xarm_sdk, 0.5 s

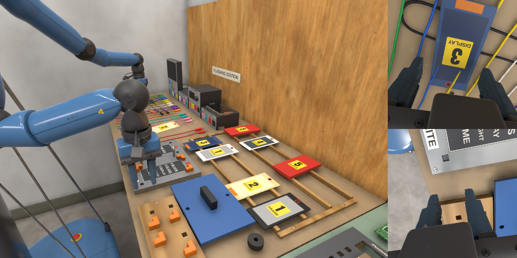R 319 -334 50, 0 1 -100, 99 -13 0, 35. L 591 480 24, 0 0 -100, 11 -99 0, 78. Base. Camera 196 -800 405, 46 78 -42, 85 -52 -2
right.set_servo_cartesian([319.1, -334.4, 50.0, 179.8, -0.6, 82.5])
right.set_gripper_position(317)
left.set_servo_cartesian([591.4, 479.5, 24.5, 179.8, 0.2, 6.3])
left.set_gripper_position(705)
base.move(0.0, 0.0, 0.0)

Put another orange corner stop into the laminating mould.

right.set_servo_cartesian([302.0, -434.4, 38.1, 180.0, -0.1, 82.5])
left.set_servo_cartesian([591.4, 479.5, 24.3, 179.8, 0.2, 6.3])
